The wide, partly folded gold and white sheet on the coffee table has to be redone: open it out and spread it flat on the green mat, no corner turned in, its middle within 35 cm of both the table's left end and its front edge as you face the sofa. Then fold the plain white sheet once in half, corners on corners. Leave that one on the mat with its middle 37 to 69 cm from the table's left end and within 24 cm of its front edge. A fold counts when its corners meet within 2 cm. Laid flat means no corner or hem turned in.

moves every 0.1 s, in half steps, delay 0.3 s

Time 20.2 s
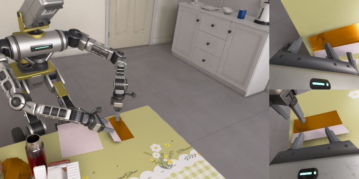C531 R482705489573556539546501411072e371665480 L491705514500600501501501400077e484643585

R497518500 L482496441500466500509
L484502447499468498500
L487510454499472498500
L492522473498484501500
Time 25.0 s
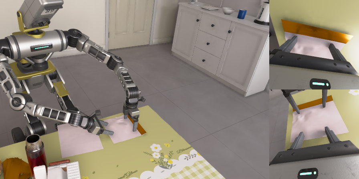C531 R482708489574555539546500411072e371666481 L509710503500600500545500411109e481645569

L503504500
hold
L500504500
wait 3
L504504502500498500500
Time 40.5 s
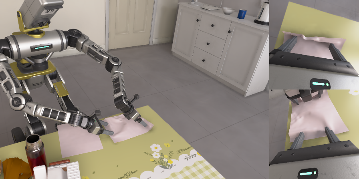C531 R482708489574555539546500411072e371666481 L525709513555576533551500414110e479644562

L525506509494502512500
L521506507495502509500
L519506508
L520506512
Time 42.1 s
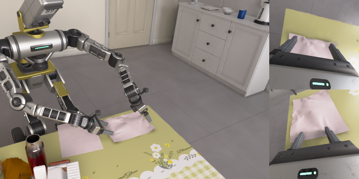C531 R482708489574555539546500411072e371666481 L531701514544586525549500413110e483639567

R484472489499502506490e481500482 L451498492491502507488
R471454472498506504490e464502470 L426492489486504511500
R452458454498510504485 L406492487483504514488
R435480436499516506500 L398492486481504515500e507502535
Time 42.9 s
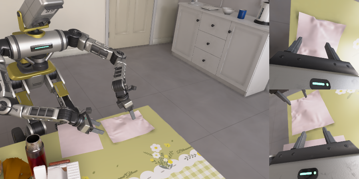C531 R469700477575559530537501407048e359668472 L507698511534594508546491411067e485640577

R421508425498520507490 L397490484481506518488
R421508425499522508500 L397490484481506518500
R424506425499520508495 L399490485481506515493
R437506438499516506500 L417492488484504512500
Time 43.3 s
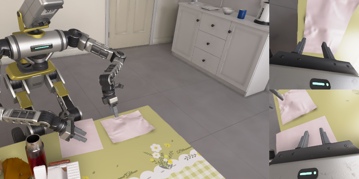C531 R451702460575564517521501402028e341669466 L483696507523597492543483412043e485642582

R452506454500512503500 L440494491487502510500
R474502477498508501500 L468498495494502505500
L489500499
hold
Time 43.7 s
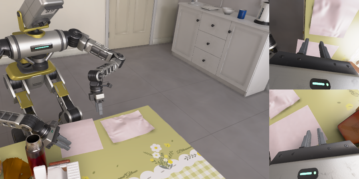C531 R436703445574567506507501400022e327666462 L464694504513597479543475413036e483645583

R500502500
hold
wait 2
L502498499
hold
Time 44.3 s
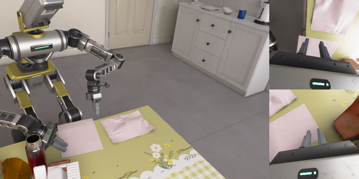C531 R434703443574568504505500400022e324666462 L461694504511597477542475413036e483646582

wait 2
R500514500 L488506507488502501500
R500528500 L475512514475506504500
R500526500 L468512517468508505500
R500518500 L465512514467510503500
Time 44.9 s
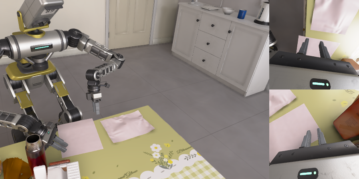C531 R434703443574568504505500400022e324666462 L461693504512597477542475413036e483646582

R500514500 L464512515467512503500
R501512502 L462512517465514504500
R518510506501494502500 L462510517465514504500
R535510513501490502500 L462510517465512504500
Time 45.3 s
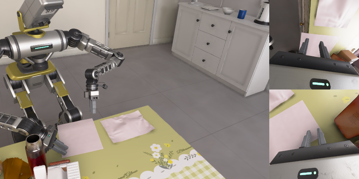C531 R434708443574568503505500400022e325667463 L455696507507590456538457418036e482648596

R542510515501488502500 L462512517465512504500
R539512515500488503500 L464510515465512504500
R526512510500492503500 L467508516468512505500
L469508516472512504500
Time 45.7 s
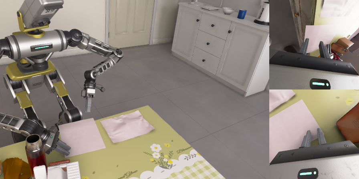C531 R438709444574567506508500400022e329668463 L446698511500575434532438429036e479648611

L480504510483508501500
L492502503
hold
hold
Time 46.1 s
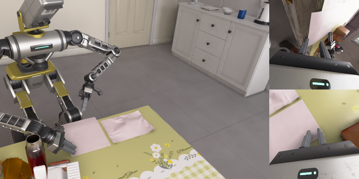C531 R444709446574567510514500401022e335667463 L439700514491557418528423443036e474648622

L495516491
L486532483
L483542478
L484542477
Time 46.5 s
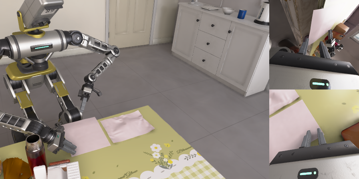C531 R444709446574567510514500401022e335667463 L438700515490555417527421445036e473649623

L493532475
L502520473
L509510473
L512504476
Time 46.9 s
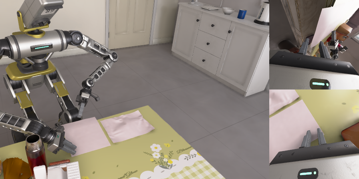C531 R444709446574567510514500401022e335667463 L434709510490555417527421445036e469657618

L509500485
hold
hold
L500500500498500501464
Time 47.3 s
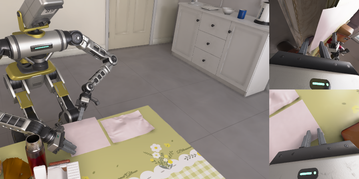C531 R444709446574567510514500401022e335667463 L436711505490555417527421445036e470661613

hold
L500502500
hold
hold
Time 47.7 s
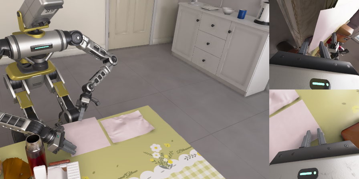C531 R444709446574567510514500401022e335667463 L436711504490554417528421445030e470661613

hold
L503480498508500504500
L504460492516500508500
L507446487519500508500
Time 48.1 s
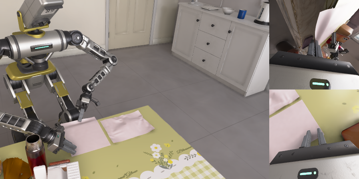C531 R444709446574567510514500401022e335667463 L436711504490554417528421445001e469661613

L509444483521500511500e546450454
L510444477527500515500
R498512504 L513448475529500515500
R495512509 L512450476529500515500
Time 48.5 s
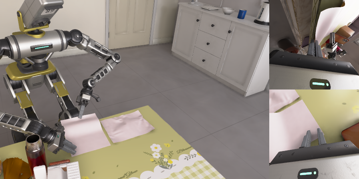C531 R444709446574567510514500401022e335667463 L437702502487563423532429437001e476655608

R489512516 L510454480531500517500
R486512521 L507458479534500517500
R486512521 L507466477534500517500
R486512521 L509472473532500518500
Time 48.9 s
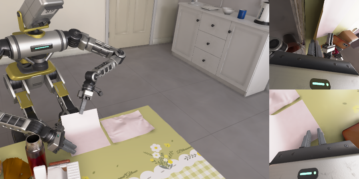C531 R443709447574567510514500401022e334668463 L440691497479576438539448424001e484644596

R486512521 L514476472532500518500
R486510521 L514482469534500517500
R485510519 L514488466532500515500
R486510521 L516496465531500517500
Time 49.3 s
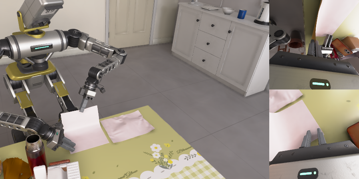C531 R441709451574567510514500401022e331668464 L442683491469585458544474414001e486638583

R486510521 L516504465531500517500
R488510520 L517512464528500514500
R486510518e489508511 L517518464524500512500
R486510521 L517524464521498511500
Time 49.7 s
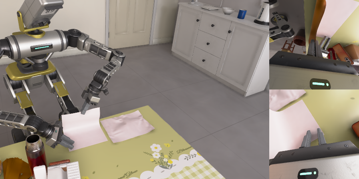C531 R439709455574567510514500401022e328669465 L446681484458588480545501411001e484636567

R488510520 L517530464519498508500
R490510513 L521538461514498505500
L522544460508498504500
L519548465
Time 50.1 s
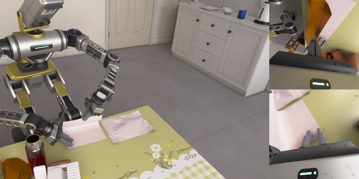C531 R436709458574567510514500401022e325670467 L449685476449586496544522413001e477636552

L514544476
L510528487
hold
hold
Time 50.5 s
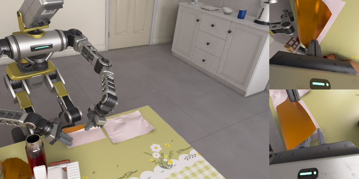C531 R436709459574567510514500401022e324671467 L453694468447585501543528414001e466637538

hold
hold
R497504502
R494500502
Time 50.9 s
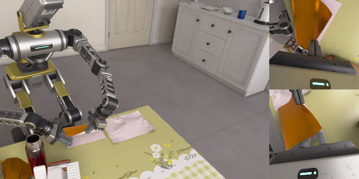C531 R436709459574567510514500401022e324671467 L454697467447585500544527414001e462637535

R484498495498496504500
R473494488495492504500
R465486494491484505500
R462482507488476507506 L500502500
R467482516485472509500 L498504501
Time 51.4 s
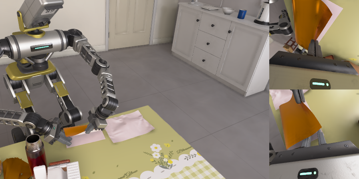C531 R434709459572568511515500401022e323670466 L454697467447585500544527414001e462637535

R473482521482470509511 L498508504
R481482525482470509500 L498510504
R485486529483470511509 L498508504
R488486530483470511500
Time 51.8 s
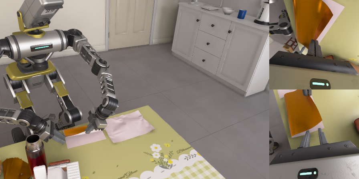C531 R426705460567573516531492405028e318665462 L454697467447585500544527414001e462638535

R488486530485470509509 L500502500
R488484530483470508500
R486484528482470509509
R488486527482472509500
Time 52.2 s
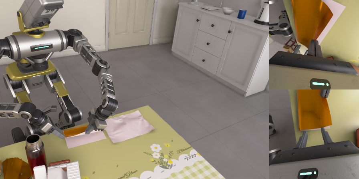C531 R423702466557580519553482417047e319661459 L453699468447585500544527414001e463639536

R491488527483470511508
R498490527483470511500
R507492522483470508506
R515496519483470508500
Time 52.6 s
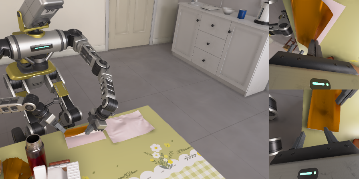C531 R420698472547586520571476434065e322658457 L453699468447585500544527414001e463639536

R522500518483470511505
R528502516483472511500
R529502515482472509506
R529502515482470509500
